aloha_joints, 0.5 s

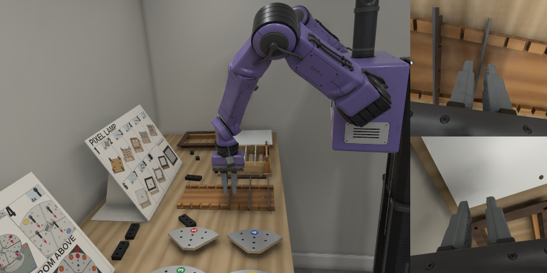R joints 143 19 0 94 -5 -58 18, 531 -341 130, 0 0 -100, 0 100 0, 23. L joints 140 27 16 121 -48 -44 -21, 423 230 48, 0 0 -100, 99 17 0, 17. Torso joints 777. Base. Camera 169 1060 531, 34 -88 -33, -94 -33 -8
[2.437, 0.478, 0.285, 2.108, -0.832, -0.760, -0.367, 0.18, 2.503, 0.334, 0.007, 1.644, -0.089, -1.007, 0.306, 0.25, 0.777, 0.000, 0.000, 0.000]

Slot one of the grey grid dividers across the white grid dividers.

[2.387, 0.451, 0.284, 2.091, -0.867, -0.708, -0.356, 0.18, 2.502, 0.335, 0.008, 1.642, -0.089, -1.008, 0.306, 0.25, 0.777, 0.000, 0.000, 0.000]
